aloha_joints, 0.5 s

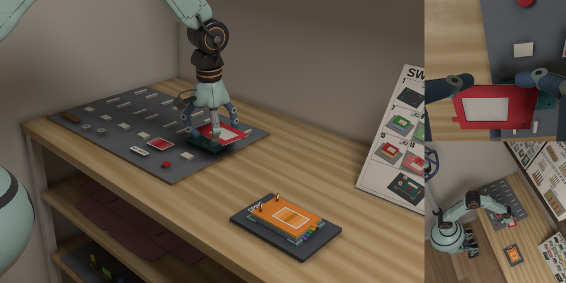R joints 16 33 101 4 34 -75, 485 -146 74, 6 -1 -100, 56 83 2, 85, tips 0 -38 138, 33 16 137, -66 38 146. Torso joints 272. Base. Camera -264 -878 580, 64 62 -44, 70 -71 2
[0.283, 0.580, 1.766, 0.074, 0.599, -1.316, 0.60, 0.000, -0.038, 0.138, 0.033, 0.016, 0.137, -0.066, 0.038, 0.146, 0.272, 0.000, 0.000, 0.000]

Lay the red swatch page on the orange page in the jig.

[0.520, 0.600, 1.749, 0.131, 0.615, -1.617, 0.49, 0.000, -0.036, 0.137, 0.031, 0.018, 0.137, -0.055, 0.031, 0.149, 0.272, 0.000, 0.000, 0.000]
